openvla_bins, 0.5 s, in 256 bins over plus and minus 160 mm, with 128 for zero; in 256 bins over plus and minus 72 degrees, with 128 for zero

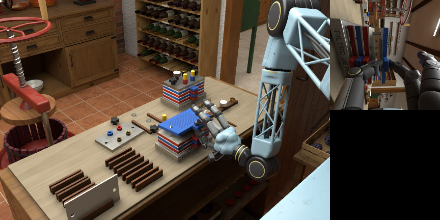R 127 65 1217, -68 -42 60, 4 -84 -55, 4, tips 0 -15 174, 30 95 176, 0 13 178, -30 94 176. Base. Camera 810, -1 -86 -51

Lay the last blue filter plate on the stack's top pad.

129 127 126 121 132 122 12 128 103 140 128 128 128 128 169 157 128 128 128 128 128 128
